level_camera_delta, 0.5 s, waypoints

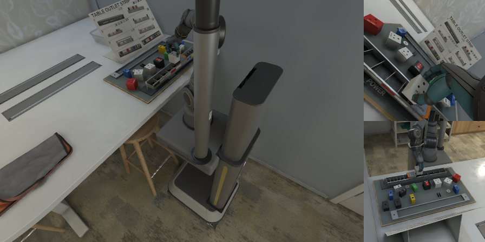R -77 500 888, 1 100 1, -81 0 59, 40, tips 13 13 104, 17 65 105, 3 66 105. Base. Camera 1607, -5 77 64, 100 6 0

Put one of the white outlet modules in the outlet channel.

R500512500500500500485t501516497i500490498m500493499 B500500500
